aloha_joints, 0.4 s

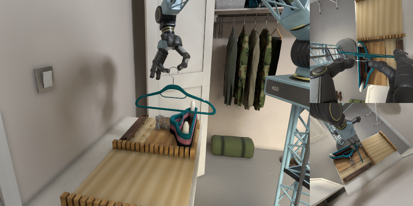R joints -2 44 -65 106 48 85 -45, 508 -327 377, -2 41 -91, 79 -55 -26, 36, tips 0 -31 158, 30 99 175, 0 28 160, -30 94 176. Torso joints 635. Base. Camera 851 651 541, -24 -93 -30, -97 25 -1
[-0.027, 0.763, -1.134, 1.844, 0.837, 1.491, -0.785, 0.23, 0.000, -0.031, 0.158, 0.030, 0.099, 0.175, 0.000, 0.028, 0.160, -0.030, 0.094, 0.176, 0.635, 0.000, 0.000, 0.000]

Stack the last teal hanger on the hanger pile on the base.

[-0.085, 0.698, -1.333, 2.127, 1.038, 1.384, -0.428, 0.14, 0.000, -0.024, 0.155, 0.030, 0.099, 0.175, 0.000, 0.018, 0.156, -0.030, 0.094, 0.176, 0.635, 0.000, 0.000, 0.000]
